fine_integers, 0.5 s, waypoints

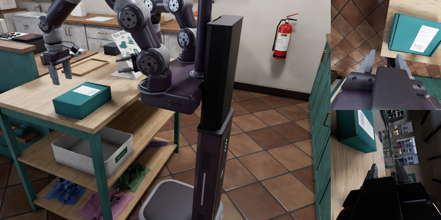R 431 -100 150, 77 62 -12, 13 3 99, 50. L 454 268 205, -1 -1 -100, 2 -100 1, 60. Base. Camera -361 971 602, 38 -79 -49, -90 -43 0
43066,-9990,15012,9233,17917,16342,5045,45415,26839,20464,31325,270,-101,5962,0,0,0

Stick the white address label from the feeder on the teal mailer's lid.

43090,-10001,14980,9247,17910,16344,5045,45456,27926,21070,31324,268,-98,5962,-5,12,1
